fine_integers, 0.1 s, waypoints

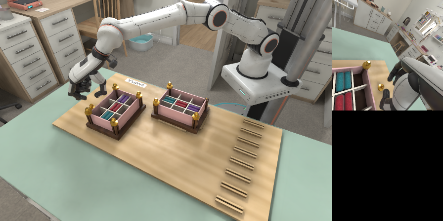R 923 24 68, -1 -1 -100, 100 -6 -1, 15, tips 24 41 154, 24 92 157, 9 61 105, -14 57 94, -31 55 84. Camera 853 740 632, -25 -67 -70, -94 35 1
92325,2449,6772,22864,21471,-220,1501,2402,4057,15418,2426,9232,15681,917,6144,10519,-1408,5696,9353,-3064,5537,8446

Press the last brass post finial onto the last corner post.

93146,2319,5628,22515,21814,34,1446,2411,3985,15397,2418,9202,15676,829,6186,10458,-1413,5672,9330,-3029,5537,8446
